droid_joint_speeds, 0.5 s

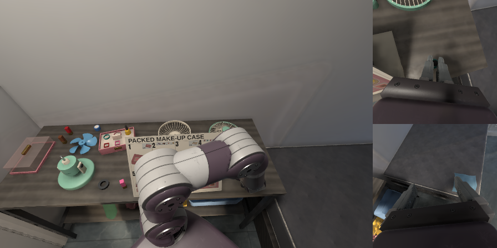R joints 93 -15 33 140 88 47 29, 211 -426 262, 71 -27 -65, -35 -94 0, 94. L joints -27 7 71 81 81 -26 141, 456 95 84, 54 21 -82, 35 -94 -1, 13. Torso joints 728. Base. Head 42 46. Camera 1 52 805, 52 46 -72, 66 -75 0

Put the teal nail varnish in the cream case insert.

[0.00, 0.00, 0.00, 0.00, 0.00, 0.00, 0.00, 0.00, -0.23, -0.31, -0.52, 0.65, 0.62, -0.12, -0.40, 1.00, 0.000, 0.000, 0.000, 0.000, 0.00, 0.00]
